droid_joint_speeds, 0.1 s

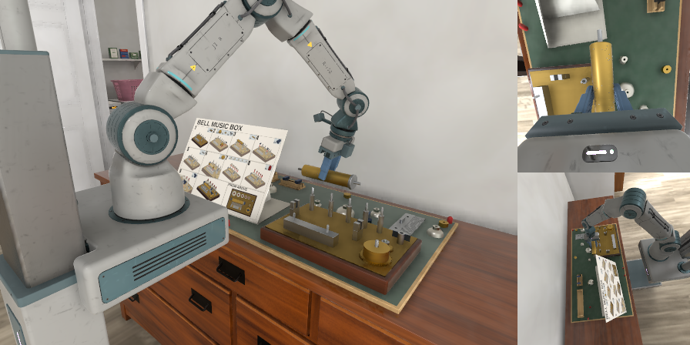R joints 13 41 -14 98 31 53 46, 557 -150 161, 2 28 -96, 100 -2 1, 37. Torso joints 611. Base. Camera -273 -589 462, 72 62 -31, 65 -76 0

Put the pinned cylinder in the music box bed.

[0.31, -0.24, -0.05, 0.48, -0.03, -0.13, -0.45, 0.75, 0.000, 0.000, 0.000, 0.00]
